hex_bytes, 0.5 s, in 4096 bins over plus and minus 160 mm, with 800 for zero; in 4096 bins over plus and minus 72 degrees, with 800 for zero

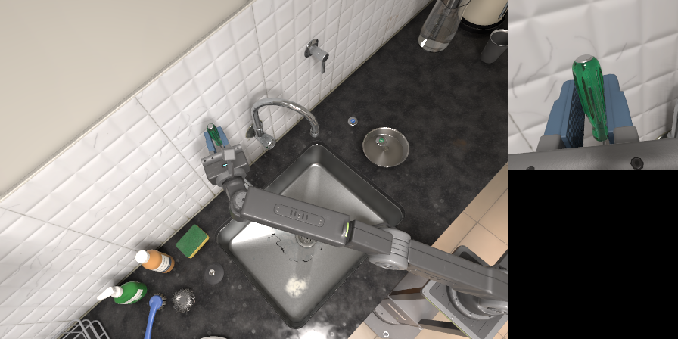R -184 650 366, -35 -10 93, 94 0 35, 21. Camera 1914, -13 91 39, 99 14 0

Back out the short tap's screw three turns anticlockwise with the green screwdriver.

6B17EB7DA7E77D77DAFFB
